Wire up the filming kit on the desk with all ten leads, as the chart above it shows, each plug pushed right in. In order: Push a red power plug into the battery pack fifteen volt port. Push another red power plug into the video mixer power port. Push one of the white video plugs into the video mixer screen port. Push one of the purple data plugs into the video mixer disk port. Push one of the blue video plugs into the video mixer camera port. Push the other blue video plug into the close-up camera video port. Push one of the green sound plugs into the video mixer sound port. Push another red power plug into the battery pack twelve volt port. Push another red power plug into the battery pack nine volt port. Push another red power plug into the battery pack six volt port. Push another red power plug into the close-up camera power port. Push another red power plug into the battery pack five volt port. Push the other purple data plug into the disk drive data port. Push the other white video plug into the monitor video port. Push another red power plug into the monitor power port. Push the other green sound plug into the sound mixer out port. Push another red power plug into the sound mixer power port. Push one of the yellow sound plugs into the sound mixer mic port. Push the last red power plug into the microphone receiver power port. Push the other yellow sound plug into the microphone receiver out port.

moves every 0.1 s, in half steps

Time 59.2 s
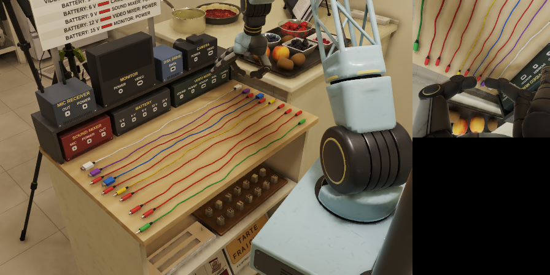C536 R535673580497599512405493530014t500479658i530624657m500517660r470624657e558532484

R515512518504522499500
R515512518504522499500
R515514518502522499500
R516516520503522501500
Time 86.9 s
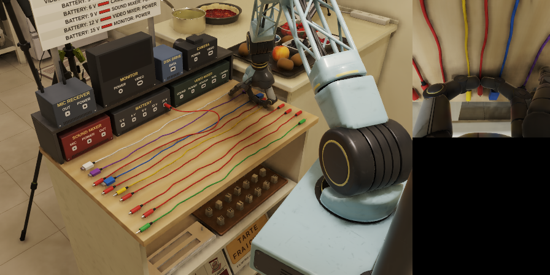C536 R549709591507599514429495570000t500485657i530621660m500509660r470621660e546555503

R498496501i500492506r500492506
R498488501i500492506r500492506
R497480499i500492505r500492505
R496470495t500506497i500492505m500491495r500492505
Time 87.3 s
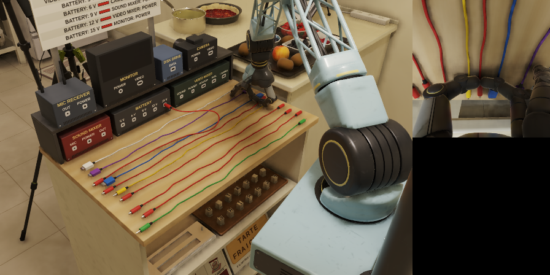C536 R549707591507599515429495570000t500485657i530611667m500508659r470610668e546554502

R490460491t500504498i500492505m500494497r500492505
R486452486i500492505r500492505
R486452486i500492505m500495497r500492504
R489462487i500491504m500494497
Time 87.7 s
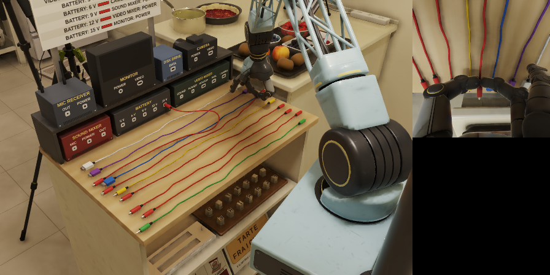C536 R546698588507599515429494570000t500486657i530602673m500507660r470600674e546548496

R491476493r500496502
R493486494i500496502r500497501
hold
hold
